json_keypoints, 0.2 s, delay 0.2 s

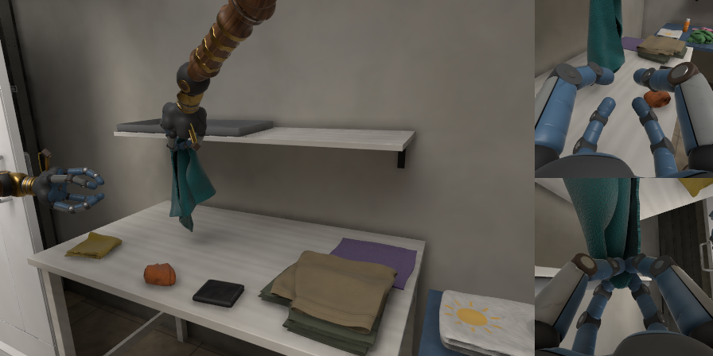R 690 -75 379, 43 61 -66, -31 79 53, 6, tips 0 -10 177, 11 2 178, -3 16 178, -21 -1 179. L 541 154 240, 47 -88 -12, -59 -41 70, 44, tips 0 32 179, 32 0 179, 0 -32 179, -31 0 179. Base. Camera -153 -836 545, 85 46 -25, 47 -88 -3
{"right": {"points": [638.6, -149.1, 458.2, 693.8, -85.6, 371.7, 685.8, -65.2, 385.4], "thumb": [0.0, -9.8, 176.7], "index": [10.9, 1.6, 178.1], "middle": [-2.7, 15.7, 178.0], "ring": [-21.4, -1.3, 178.9]}, "left": {"points": [485.1, 259.4, 254.0, 522.2, 141.2, 262.0, 559.8, 167.2, 217.3], "thumb": [0.0, 31.7, 179.1], "index": [31.6, 0.0, 178.9], "middle": [-0.1, -31.8, 178.9], "ring": [-31.3, -0.4, 179.0]}, "base": [0.0, 0.0, 0.000]}

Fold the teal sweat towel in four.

{"right": {"points": [638.6, -149.2, 458.3, 692.8, -83.3, 373.4, 686.6, -67.5, 384.0], "thumb": [0.0, 2.1, 169.5], "index": [-10.1, 0.4, 164.2], "middle": [-0.1, -4.7, 165.1], "ring": [2.6, -0.4, 165.2]}, "left": {"points": [484.9, 259.4, 254.1, 522.1, 141.2, 262.1, 559.7, 167.3, 217.4], "thumb": [0.0, 32.1, 179.2], "index": [32.1, 0.0, 179.3], "middle": [-0.1, -31.4, 179.1], "ring": [-31.6, -0.3, 179.2]}, "base": [-0.2, 0.1, 0.000]}
